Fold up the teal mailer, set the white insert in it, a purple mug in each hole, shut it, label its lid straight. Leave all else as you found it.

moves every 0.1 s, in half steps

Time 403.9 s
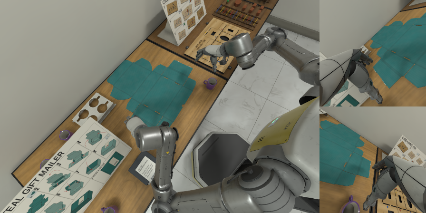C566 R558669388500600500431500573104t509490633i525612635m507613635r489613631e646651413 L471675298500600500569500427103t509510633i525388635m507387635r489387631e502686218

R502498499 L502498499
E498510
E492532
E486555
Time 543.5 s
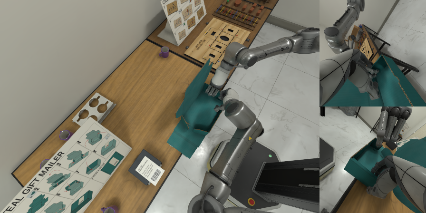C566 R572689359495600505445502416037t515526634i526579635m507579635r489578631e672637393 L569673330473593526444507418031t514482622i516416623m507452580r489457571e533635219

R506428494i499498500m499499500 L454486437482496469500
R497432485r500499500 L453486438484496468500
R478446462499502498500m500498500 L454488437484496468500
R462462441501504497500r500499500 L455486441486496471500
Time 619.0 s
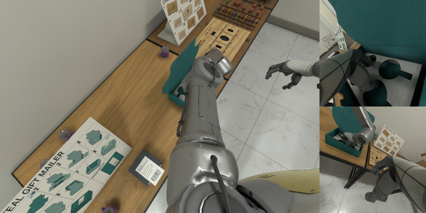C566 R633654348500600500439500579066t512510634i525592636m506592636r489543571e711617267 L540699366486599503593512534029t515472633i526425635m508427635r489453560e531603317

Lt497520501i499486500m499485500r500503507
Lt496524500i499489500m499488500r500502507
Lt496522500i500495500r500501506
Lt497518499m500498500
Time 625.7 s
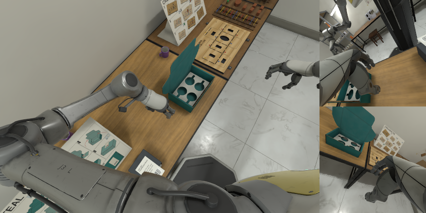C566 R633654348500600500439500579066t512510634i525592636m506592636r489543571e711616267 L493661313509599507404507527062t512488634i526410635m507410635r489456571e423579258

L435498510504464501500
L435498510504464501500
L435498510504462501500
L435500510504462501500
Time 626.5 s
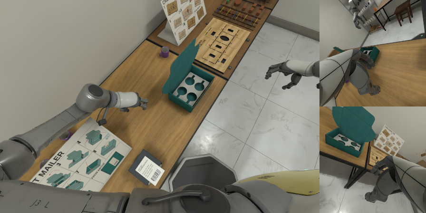C566 R633654348500600500439500579066t512510634i525592636m506592636r489543571e711616267 L464661319501599513405505470062t512488634i526410635m507410635r489456571e418570238

L435500508504462503500
L437500509504462503500
L437500509504462503500
L435498508504464503500
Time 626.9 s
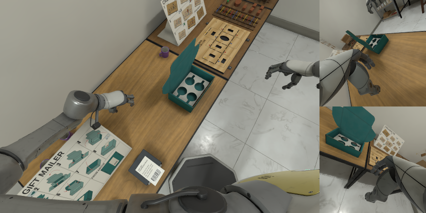C566 R632654348500600500439500579066t512510634i525592636m506592636r489543571e711616267 L449661321495599515417504444062t512488634i526410635m507410635r489456571e418566232

L435498508504464503500
L438500507502462502500
L437498509502462502500
L437498511501462504500
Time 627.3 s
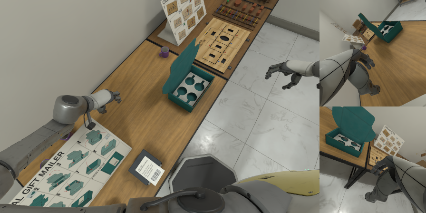C566 R632654348500600500439500579066t512510634i525592636m506592636r489543571e711616267 L434661323490599513436504423062t512488634i526410635m507410635r489456571e418564228

L437500509501462504500
L437498509503462505500
L437498509503462505500
L437498509501462504500
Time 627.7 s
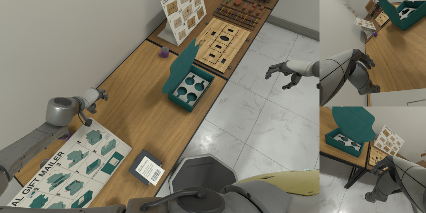C566 R632654348500600500439500579066t512510634i525592636m506592636r489543571e711616267 L419662325484598510461503408062t512488634i526410635m507410635r489456571e418563228

L438498507499462504500
L441500501501462504500
L444500496501464504500
L447500488499464504500
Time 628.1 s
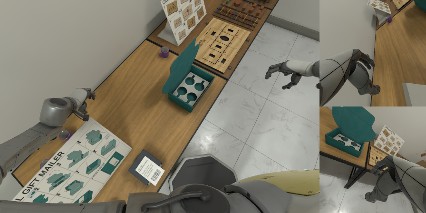C566 R632654348500600500439500579066t512510634i525592636m506592636r489543571e711617267 L406662325480598505489503401062t512488634i526410635m507410635r489456571e418559230

L448500482499462504500
L449502476499462504500
L453502471499462504500e502486502
L456502463499462504500e501492496
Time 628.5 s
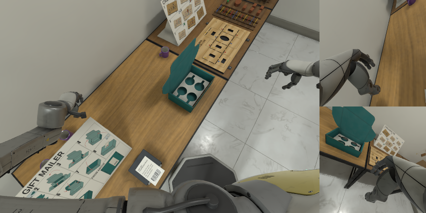C566 R632654348500600500439500579066t512510634i525592636m506592636r489543571e711616267 L394663319478598498518502402062t512488634i526410635m507410635r489456571e419554233

L460506454497462504500e502488500
L464504453497464504500
L465504449497462504500
L466506445497462504500
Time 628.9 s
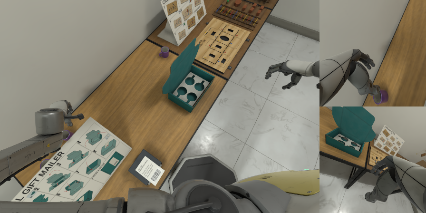C566 R632654348500600500439500579066t512510634i525592636m506592636r489543571e711617268 L385664308478597490546501411062t512488634i526410635m507410635r489456571e419552231

L466506445497462504500
L475502459498474502500
L492500480500488502500
hold
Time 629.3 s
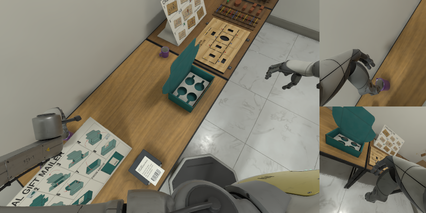C566 R632654348500600500439500579066t512510634i525592636m506592636r489543571e711617268 L381665301479597486559502420062t512488634i526410635m507410635r489456571e419551229

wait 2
L502498498
hold
L504498499
hold
